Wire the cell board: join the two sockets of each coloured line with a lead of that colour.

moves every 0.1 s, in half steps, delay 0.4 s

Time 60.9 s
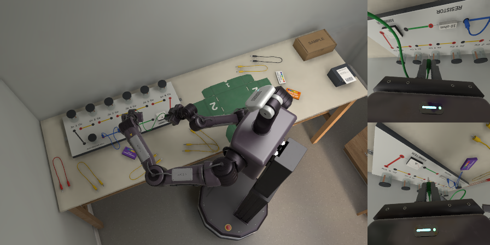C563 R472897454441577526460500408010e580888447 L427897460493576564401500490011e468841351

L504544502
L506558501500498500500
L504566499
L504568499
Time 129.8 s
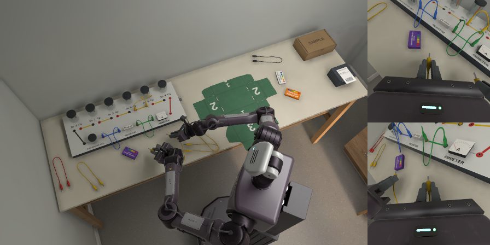C563 R478922438427567514546532583010e606870439 L452921414437565542547490588011e482852310

R485464461431576513500e457558403 L460470483552446444500
R485464461433578512500 L460470483549444443500
R485466461434580514500 L460470483547442442500
R483466462435580516500 L460468483544442441500
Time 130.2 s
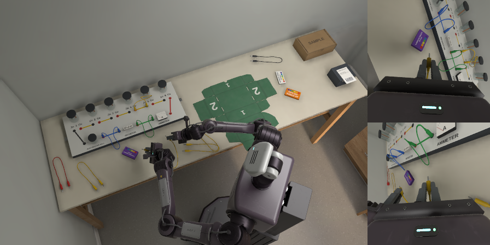C563 R474915429431570517572567516010e601886421 L442912411447570548495442581011e484862297

R483466462436578518500 L460468483540442438500
R485466461437580517500 L459468481540442436500
R485464461438580519500 L460468483535440436500
R486466463440580518500 L460470485531440438500
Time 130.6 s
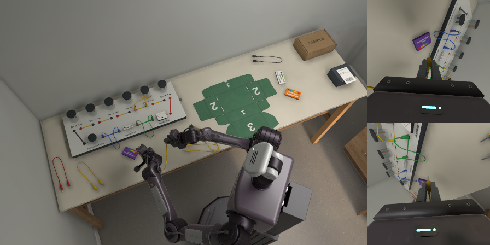C563 R470907421435573521551562440011e592894403 L433906408458574553437434542011e490869297

R487470466445574518500 L466472487529444441500
R490476472453564517500 L472478486522452446500
R495484483471542509500 L485484491514470468500
R499490492486518504500 L496490495505488487500
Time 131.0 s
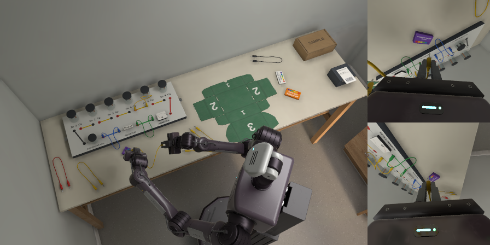C563 R466900412439575524493525404011e583893404 L424899404470576558405471490011e494870306

L501496497501496497500
R504498498501502502500
L503496497500500500500
R500498500500500500500
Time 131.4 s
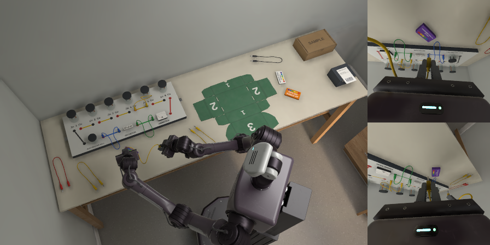C563 R464897408441577526460500408011e576891409 L419897402477577560407500465011e494867312

hold
hold
hold
hold
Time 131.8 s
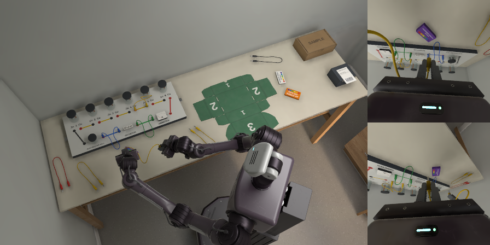C563 R465896408441576526459500409011e577890410 L419896402477577560407500464011e494867312

R504498498 L504498498
R504498498
R504498498 L504498498
hold
hold
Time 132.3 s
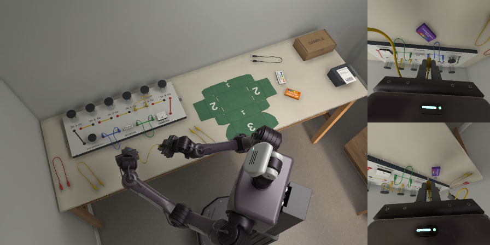C563 R464896408441577526460500409011e576891409 L419896402477577560407500464011e494867312

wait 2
B503501499
B509502496
B516504492
B522506489
B527507487
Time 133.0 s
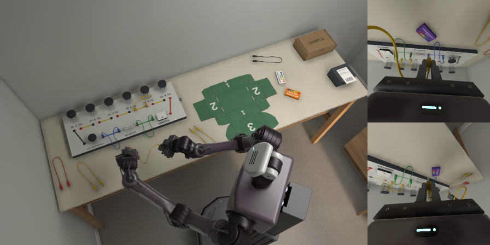C563 R465896408441577526460500409011e576891409 L419896402477577560407500464011e494867312

B532508485
B537509483
B541510480
B543510479
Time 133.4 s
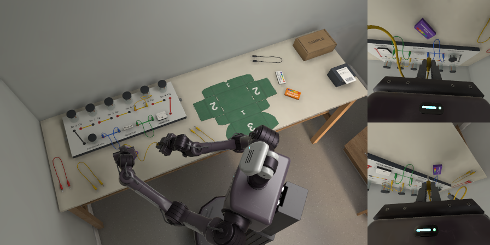C563 R459896413442577528457500410011e569891411 L414896408478577560406500467011e484867317

B545511478
B547511477
B547511477
B547511478
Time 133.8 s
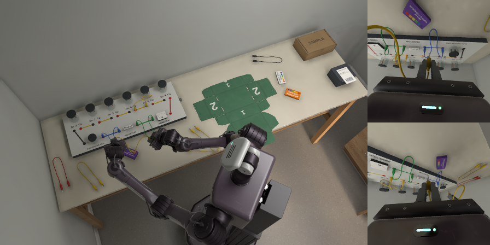C563 R449896421443577530453500412011e560891414 L403896419481577561404500471011e470867323

B545511478
B543511479
B541510480
B537509482
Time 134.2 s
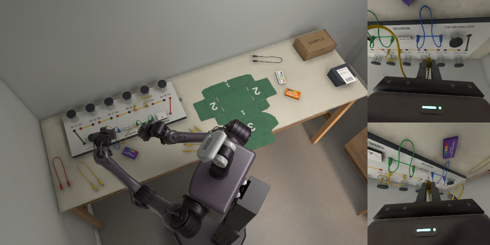C563 R433897437446577535446500416011e542891421 L387896438486577562402500479011e444867339

B532508484
B527507486
B522506489
B516504492
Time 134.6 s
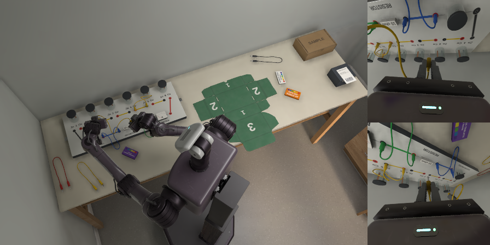C563 R421897450448577538441500420011e529891427 L375896454490577563401500485011e427867351

B510502495
hold
hold
hold
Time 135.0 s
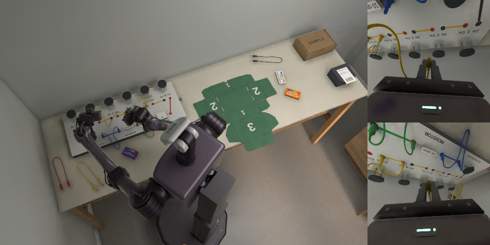C563 R414897458450577540438500422011e523891431 L369896464493577564401500489011e418867358

hold
hold
hold
hold
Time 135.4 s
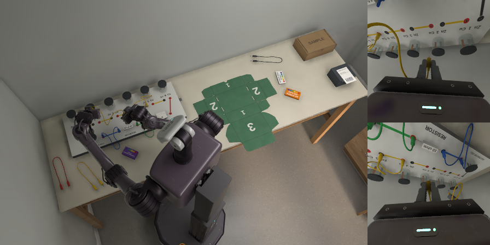C563 R414896459450577540437500422011e522890432 L369896466493577564401500490011e417867359

hold
hold
hold
L500502497
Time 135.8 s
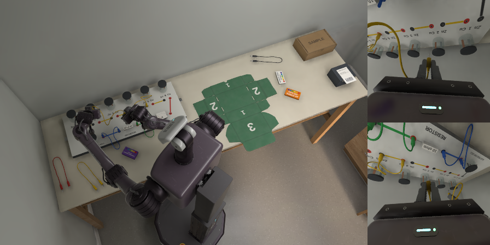C563 R414897460450577540437500422011e522891431 L368897466493577564401500490011e417867359

L500510497
L502528499
L503546497
L502558496
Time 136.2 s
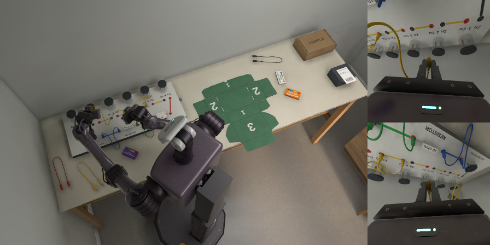C563 R414896459450577540437500422011e522891431 L368896466493577564401500490011e417867359

L502566496
L502566499
L500560497
L500544497
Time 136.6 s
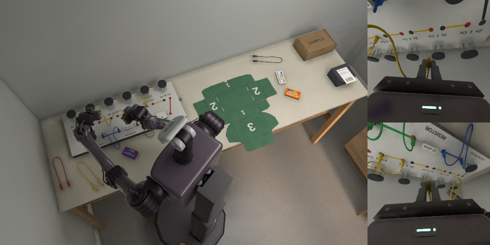C563 R414896460450577540437500422011e522891431 L368904466493577564401500490011e417869357

L502526496
L503510497
L503502497500498500500
hold
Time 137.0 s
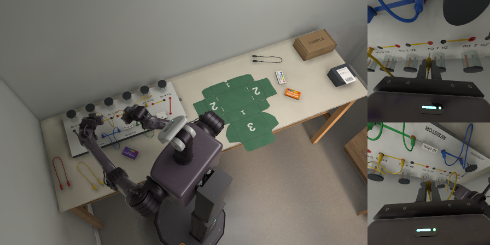C563 R414896460450577540437500422011e522891431 L368919466493577564401500490011e417870356

hold
hold
hold
L500500497
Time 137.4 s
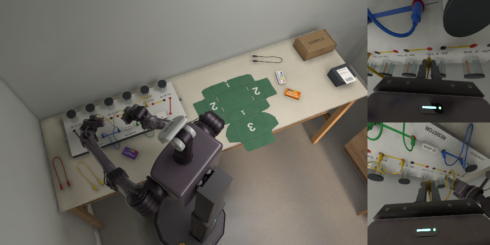C563 R414896460450577540437500422011e522891431 L368922466493577564401500489011e418871356

L500504497
L502508496
L502512496
L502516496
L500514497
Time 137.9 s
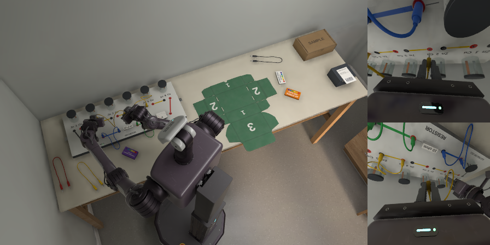C563 R414896460450577540437500422011e522891431 L368922466493577564401500489011e418870356

L503510497
L503506497
hold
hold
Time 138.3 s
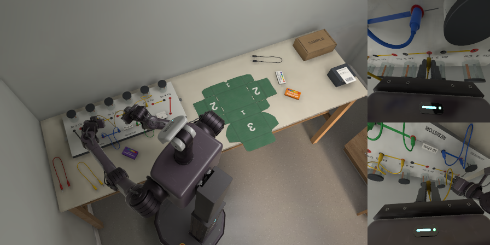C563 R414896460450577540437500422011e522891431 L368925466493577564401500489011e418870356

L502506496
L502514496
L502524496
L503530497
L502532496
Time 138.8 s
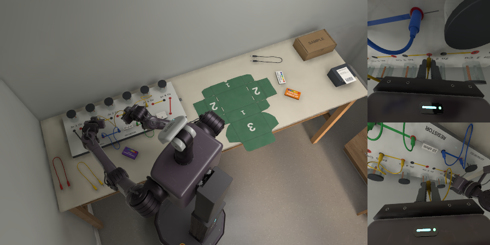C563 R414896459450577540437500422011e522891431 L368926466493577564401500489011e418870357

L502528496
L502528496
hold
L502520496
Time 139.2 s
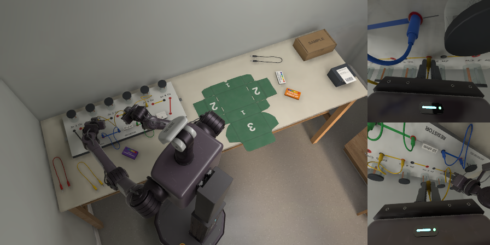C563 R414896459450577541437500422011e522891431 L368929466493576565401500489011e417869357

L502512496
L502502496
L502494496
hold
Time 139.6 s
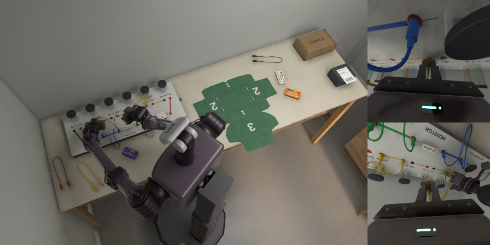C563 R414896459450577541437500422011e521891431 L368929466493575566401500489011e417869357

L503492497
hold
hold
L502494496
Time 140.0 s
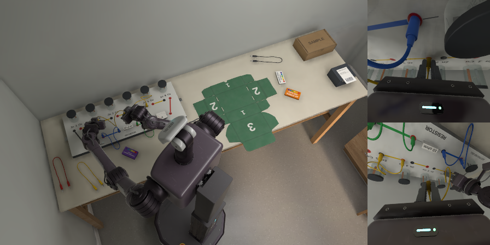C563 R413897460450577540437500422011e522891431 L368929466493577564401500489011e417870357

L502496496501500502510
L502498496501500502509
hold
hold
hold
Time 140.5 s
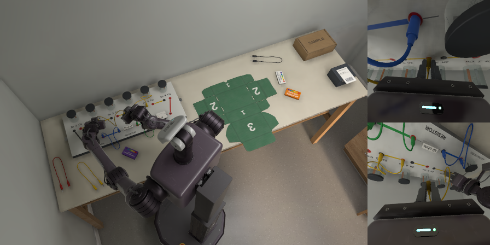C563 R414896460450577540437500422011e522891431 L368929466493577564401500489011e418870357

hold
R499498498 L503496495
R491500502 L504488492
R476504509 L504472486
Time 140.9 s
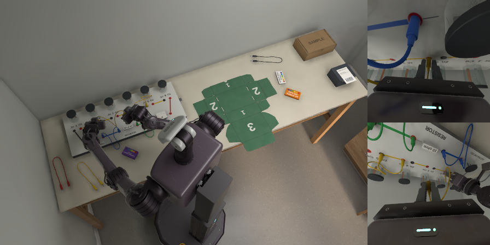C563 R414896460450577540437500422011e522891431 L368929466492576564401499489020e418870357

R445512524 L505444475
R418518538 L502422462
R405524541 L491426454
R408530539 L475446451499500498500
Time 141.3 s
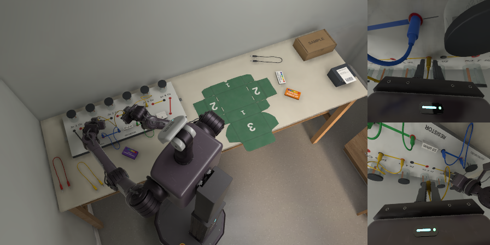C563 R412897460450577540437500422011e519891430 L368927465492577564401499489020e418872355

R434540530 L451470449495496494500
R463548517 L434484451491492492500
R485532507 L456492468493494495500e458464498
L490496490e460470489
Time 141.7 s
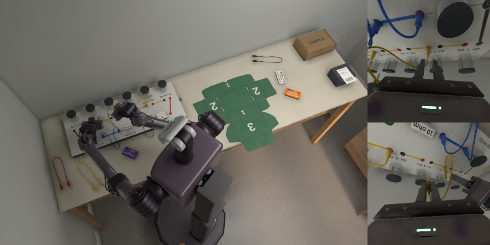C563 R394902469451577540437500422011e501887425 L367913457492577564401499489020e418875349

Le462472485
Le463470486
Le466468489
L502498499e468466490
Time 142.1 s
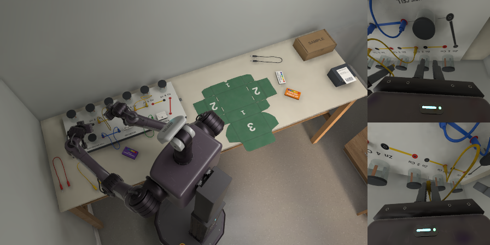C563 R386910473450577540437500422011e498886424 L356910449493580560401503485020e410869348

Le470466491
Le471464493
Le475464495
Le477464498
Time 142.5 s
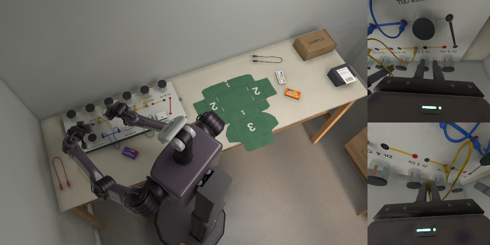C563 R386910473450577540437500422011e498886424 L356910449493580560401502485020e403864344

Le479464499
Le479462499
Le480462501
Le484464503
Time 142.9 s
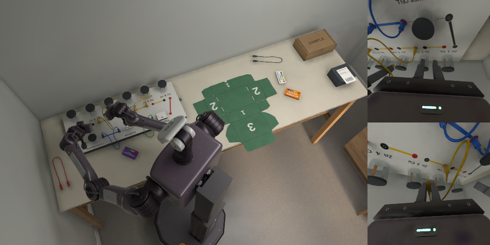C563 R386910473450577540437500422011e498886424 L356910449493580560401503485020e397857340

Le487462506
Le488462507
Le489462506
Le490462510
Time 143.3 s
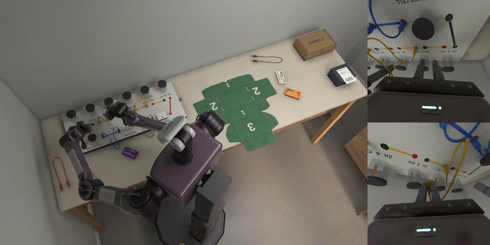C563 R386910473450577540437500422011e498886424 L356910449493580560401503485020e392849339

Le492460512
Le494462512
Le497466513
R503504500 L498498494497498500507e500464516
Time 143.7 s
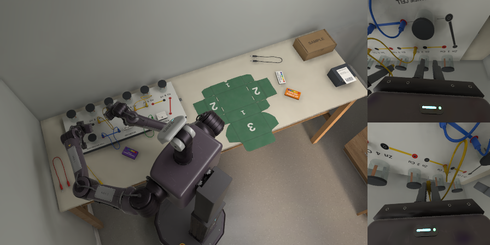C563 R386910473450577540437500422011e498886424 L356910449493580560401503485020e389841338

R503530500 L466496474489490493500e505468525
R502554499 L437492451481480490500e507476533
R502552499 L441492424477474488500
R503536500 L466494404476474486500
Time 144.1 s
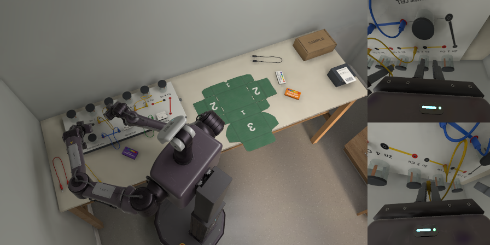C563 R386910473450577540437500422011e498886424 L356910449493580560401503485020e388834339

R504518499 L486492385476472489500
L505492373475472492500
L526492355475472492500e486478410
R504498499 L546494338475472492500e489480395
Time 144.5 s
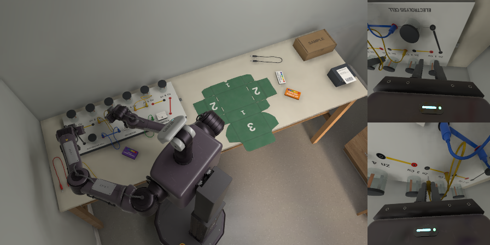C563 R386919473450577540437500422011e498887422 L345909439491587549405507471027e387828341

L564494325478474495500e500488373
L575494320481476495500e512486366
R503498500 L572494335486484496500e526488373
L558496365493492498500e536498389
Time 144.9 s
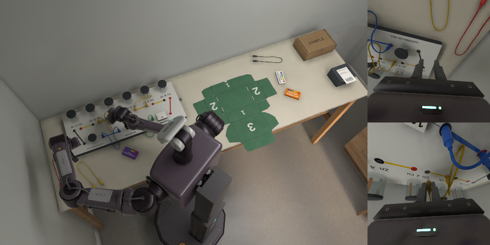C563 R386922473450577540437500422011e499887421 L345908411490595530414507450027e383824324

L536498414496498498500e527502429
L517498463e511502473
L506498492e502500496
hold
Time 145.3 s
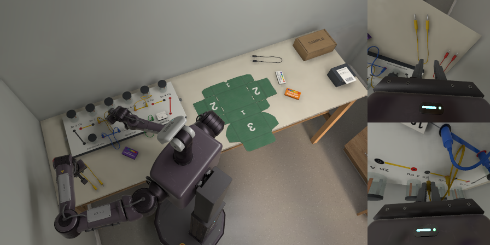C563 R386922472450577541437500422011e499887421 L360906369489598514424501434027e389820287

hold
hold
hold
hold
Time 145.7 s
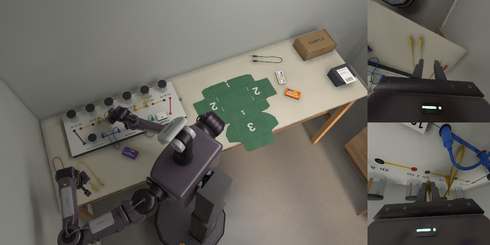C563 R386922473450577540437500422011e498887421 L363906361490599513425501434027e391820283

R504500502 L503498503
R505500503 L504500505
hold
R503498500
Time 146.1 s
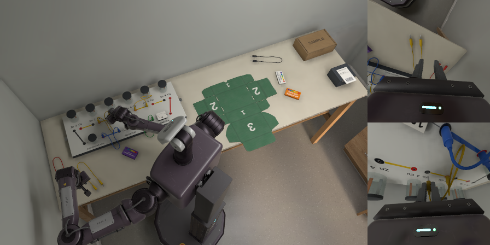C563 R386922472450577541437500422011e499887421 L363906360490599513425501434027e391820283

hold
hold
R503500500
R501504502
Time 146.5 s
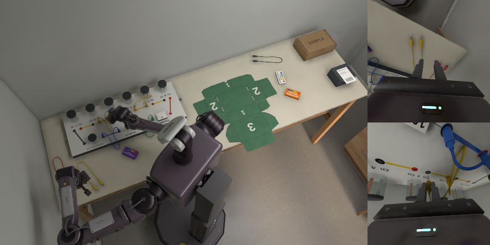C563 R386922473450577540437500422011e499887421 L364907361490599513425501434027e391820283

R501510502
R503512500
R504514499
R503516500
R503512500
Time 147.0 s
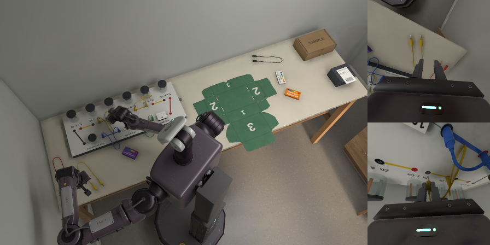C563 R386923473450577541437500422011e498887421 L363907361490599513425501434027e391820283

hold
R503502500
hold
hold
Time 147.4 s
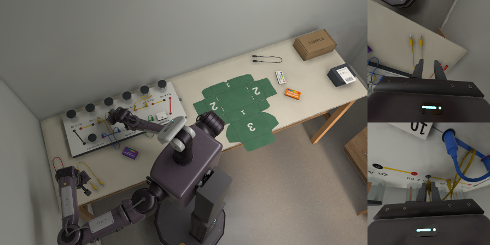C563 R386926473450577541437500422011e498887420 L364907361490599513425501434027e391820283

R503506500
R503514500
R503526500
R503532500
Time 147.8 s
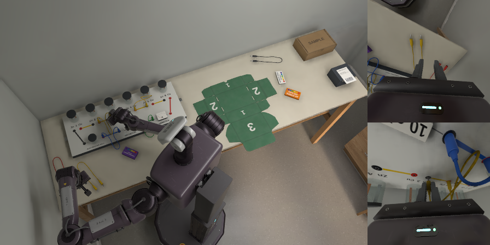C563 R386927473450576541437500422011e498887420 L364907361490599513425501434027e391820283

R503532500
R504536499497498497500
hold
hold
